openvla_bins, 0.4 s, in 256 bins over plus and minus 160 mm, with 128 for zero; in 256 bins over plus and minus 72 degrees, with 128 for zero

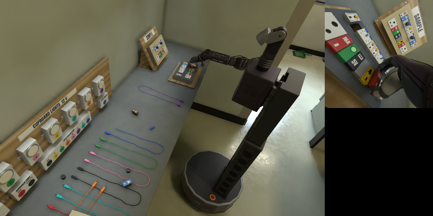R 265 -361 1779, 3 47 88, -92 -33 21, 40, tips 12 13 104, 20 65 105, 5 65 105, -9 36 47, -18 35 42. Base. Camera 1026, 10 -71 -70

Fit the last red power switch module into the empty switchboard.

128 130 129 128 128 128 79 127 126 129 128 130 128 128 129 129 128 128 128 128 128 128 128 128 128
